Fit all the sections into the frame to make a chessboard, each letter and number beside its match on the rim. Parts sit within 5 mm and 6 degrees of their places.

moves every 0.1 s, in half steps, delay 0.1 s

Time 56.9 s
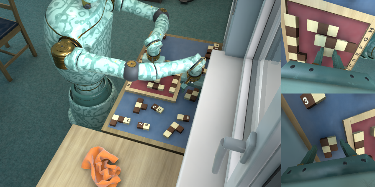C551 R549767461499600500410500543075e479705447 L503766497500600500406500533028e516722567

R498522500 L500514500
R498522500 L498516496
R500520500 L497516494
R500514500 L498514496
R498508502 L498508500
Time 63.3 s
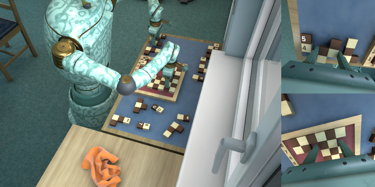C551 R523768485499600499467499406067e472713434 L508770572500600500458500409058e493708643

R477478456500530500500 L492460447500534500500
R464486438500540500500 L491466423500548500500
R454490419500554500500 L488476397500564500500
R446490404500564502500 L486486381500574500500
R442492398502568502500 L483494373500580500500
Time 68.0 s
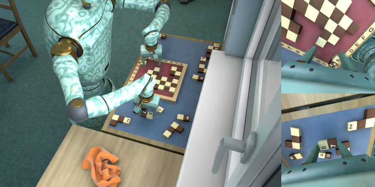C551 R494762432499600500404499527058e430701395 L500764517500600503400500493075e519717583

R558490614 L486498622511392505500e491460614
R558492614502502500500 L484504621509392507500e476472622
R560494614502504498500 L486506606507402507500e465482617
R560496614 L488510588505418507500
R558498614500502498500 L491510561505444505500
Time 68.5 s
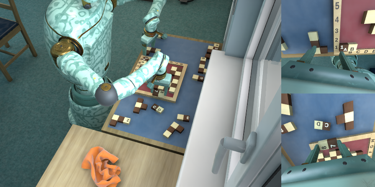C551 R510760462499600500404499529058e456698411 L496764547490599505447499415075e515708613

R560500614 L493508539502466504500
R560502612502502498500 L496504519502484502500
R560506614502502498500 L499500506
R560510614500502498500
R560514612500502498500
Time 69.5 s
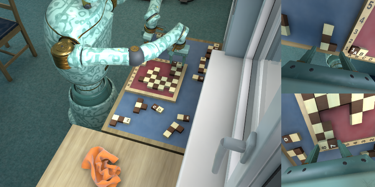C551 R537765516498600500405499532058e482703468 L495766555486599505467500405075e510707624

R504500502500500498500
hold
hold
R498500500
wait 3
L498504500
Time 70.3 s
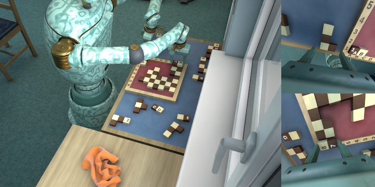C551 R538765516499600499406500533058e482704472 L495766554486599505467500405075e510707624

R500500500 L498510500
R500506500 L498514500
R498512500 L498518500
R496512496 L498520500
R495508493 L500520500
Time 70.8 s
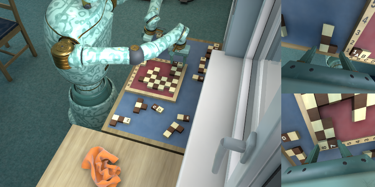C551 R538767516499600499406499533058e482705472 L495769554486599505467500405075e509709624

R497506494 L500518500
R500508498 L498514500
R502508500 L498508500
R504506502 L498506500
R502504502
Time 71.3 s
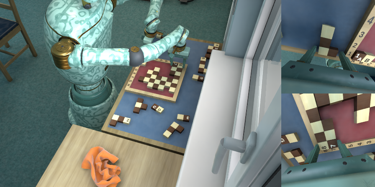C551 R538770515499600499406499533058e482706471 L495773554486599504468500405075e509711624

hold
R500502500 L500498500
hold
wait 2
R498502500500500500510 L500500500500500498460
R498502500500500500508 L500500500498500498460
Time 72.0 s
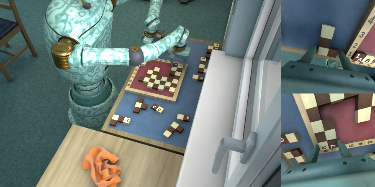C551 R538770516499600499406500533058e482707472 L495774554486599504468500405075e509712624

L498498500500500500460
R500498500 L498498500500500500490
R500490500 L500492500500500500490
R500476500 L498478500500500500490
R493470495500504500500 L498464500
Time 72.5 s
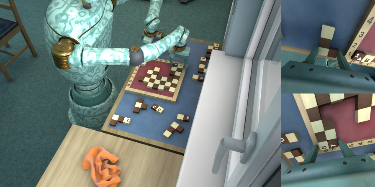C551 R538769516499600499406500533066e482706472 L495773554487599504468499405058e509711624

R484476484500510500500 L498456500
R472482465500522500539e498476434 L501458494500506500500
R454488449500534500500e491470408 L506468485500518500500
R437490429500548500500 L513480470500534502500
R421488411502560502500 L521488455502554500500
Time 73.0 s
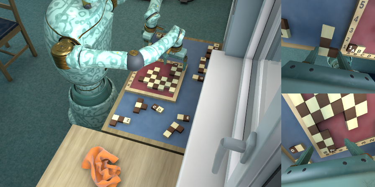C551 R531764507500600499414501551105e481701458 L496763552487599505459499409059e511706622

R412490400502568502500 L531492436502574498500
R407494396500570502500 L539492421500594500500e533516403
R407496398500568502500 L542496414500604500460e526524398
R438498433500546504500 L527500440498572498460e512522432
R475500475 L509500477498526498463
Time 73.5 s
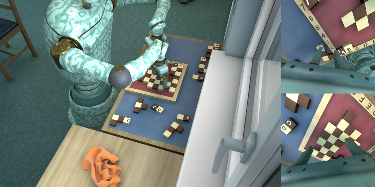C551 R508762481501600500458500591105e469691425 L506761534494599513407499464022e519708600

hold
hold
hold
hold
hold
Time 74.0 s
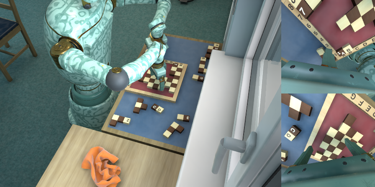C551 R507762479499600500461500592105e466690422 L506762533495599513405499468000e519709597

R498498498500502500500 L498500502500498500540
R486498486500510500500 L497500508498490498540
R470498467500522500500 L494500519496478498527
R445504442500540500500 L490506533494460497500
R426512420500556500500 L487512546491446495500
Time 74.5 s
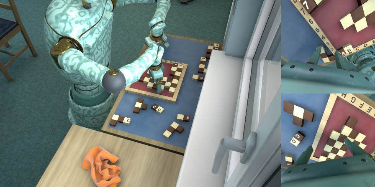C551 R503762475499600500473500596105e464689419 L506762535495599510410499457045e519709600

R414516405500564500500 L486516554489436491500
R415516407498564500500 L486516554489436491500
R435512429498550500500 L489514542493452493500e473510558
R458510455498532502500 L493508527498470496500
R481506478500516502500 L497504512500486498500
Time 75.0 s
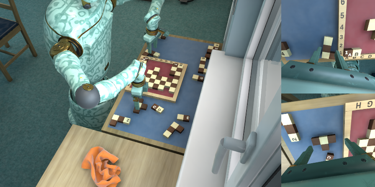C551 R483766453500600500524500597105e441688401 L502766548499600500442499418045e512710619

hold
R498498500 L500500500500500500500
R498498500
hold
L498498500
hold
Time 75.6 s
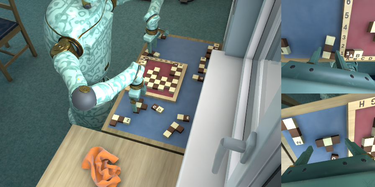C551 R482767451499600500528500596105e438688399 L502766549500600500446499416045e511711621

hold
hold
L500508500
L498518500
L498522500
L498522500
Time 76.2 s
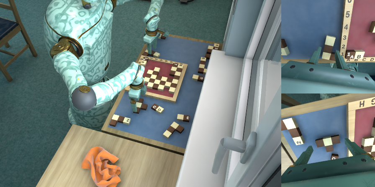C551 R482767451499600500528500596105e438688399 L502769549500600500446500416045e510712621

L498518500
L498512500
L500506500
hold
hold
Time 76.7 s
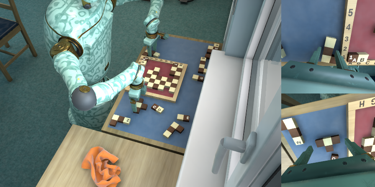C551 R482767451499600500528500596105e438688399 L502772549500600500446499416045e510715621

hold
L498498502500500500460
L498498502500500500460
L500500500500500500471
hold
L498492500
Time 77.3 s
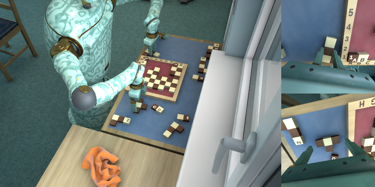C551 R482767451499600500528500596105e438688399 L502772549500600500446499416028e510715621

L498478500
L501464494500506500500
L504456485500514500500
L508458469500528500500
L514464450500546500500
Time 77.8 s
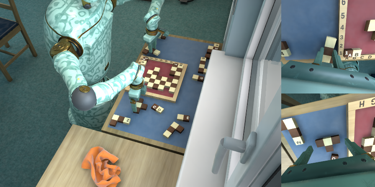C551 R482767451499600500528500596105e438688399 L503765546500600500439500421028e512711619

L522474431500564500500
L526486416500580500500e526518414
L529496406500588500500
L529504404498590498500
L528510410498586498500
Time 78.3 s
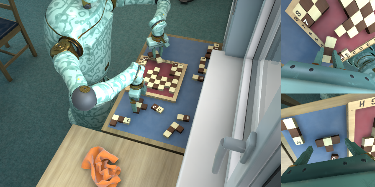C551 R482767451499600500528500596105e438688399 L510760525499600500403499477028e519712599

L523516421498574498500e495542422
L519516439498556498500
L512512462498538498500
L506506481500522498500
L503502494
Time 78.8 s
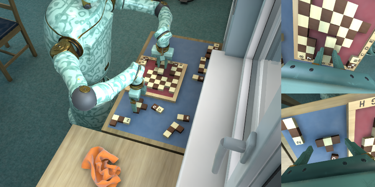C551 R482767451499600500528500596105e438688399 L515764509499600500405500531028e518720581

hold
hold
hold
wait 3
R498508500 L498502500
R498520498 L498506500
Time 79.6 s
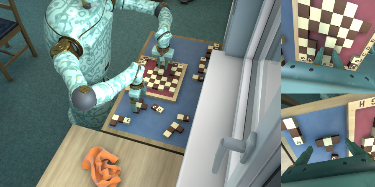C551 R482767451499600500528500596105e438688399 L515764508500600500406500533028e518720580

R498526498 L498512500
R500526500 L500514500
R500516500
hold
hold
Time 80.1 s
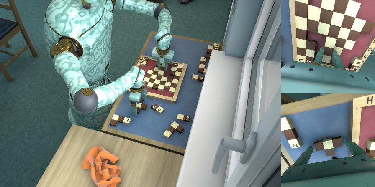C551 R482773451499600500528500596105e439692399 L515767508500600500406500533028e518722580

L498500502
hold
R498504500 L498504500
R498508500 L496508496
L494508497
L494504499
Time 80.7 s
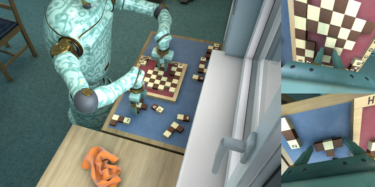C551 R482774451499600500528500596105e439693399 L515768508500600500406500533028e517723580

L496502498
hold
hold
R500500500500500500460 L500500500498500500510
R500500502500500500460 L500500500498500500508
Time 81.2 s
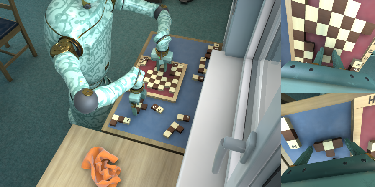C551 R482774451499600500528500596105e439693399 L514769508500600500406500533028e517724579

R500500502498500500460 L498500500500500500500
R498500500498500500490
R498498500500500500490 L500498502
R498486500500500500490 L500484514
R502470500 L502472530
